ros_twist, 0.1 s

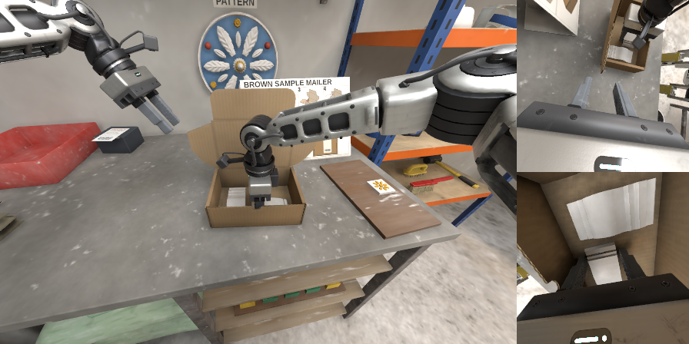R 445 -1 19, 0 0 -100, 100 5 0, 58. L 527 213 215, 2 -50 -87, -100 -5 0, 40. Base. Head 0 37. Camera 127 0 373, 80 0 -60, 0 -100 0

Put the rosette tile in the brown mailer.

right_twist: {linear: {x: 0.000, y: 0.001, z: 0.230}, angular: {x: 0.00, y: 0.00, z: 0.00}}
right_gripper: {position: 0.058}
left_twist: {linear: {x: 0.000, y: 0.000, z: 0.000}, angular: {x: 0.00, y: 0.00, z: 0.00}}
left_gripper: {position: 0.040}
cmd_vel: {linear: {x: 0.000, y: 0.000}, angular: {z: 0.00}}
head: {pan: 0.00, tilt: 0.00}
